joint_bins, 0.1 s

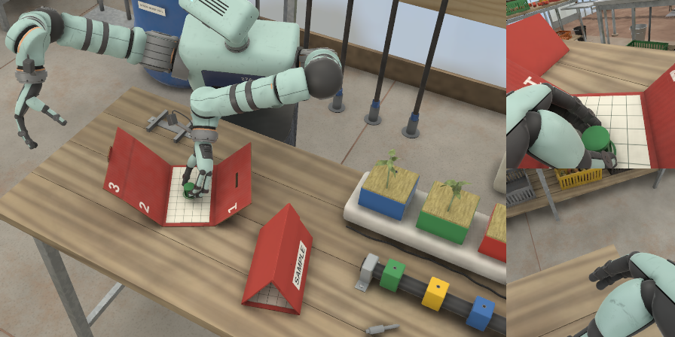R joints 147 94 -95 90 -109 105 -102, 608 -340 187, 30 64 -71, 36 -76 -54, 80, tips 12 -6 104, 18 86 105, 3 86 105. L joints 143 40 -100 113 -141 95 -49, 573 -36 26, 36 -41 -84, -76 -66 0, 28, tips 13 -19 105, 18 -58 105, 4 -61 106. Torso joints 67. Base. Camera 1457 278 1027, -69 -12 -71, -17 98 0

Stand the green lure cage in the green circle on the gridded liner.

128 128 128 128 128 128 128 253 128 128 128 128 128 128 128 128 128 128 128 128 128 128 128 128 146 128 130 128 128 126 128 128 127 128 128 128 128 128
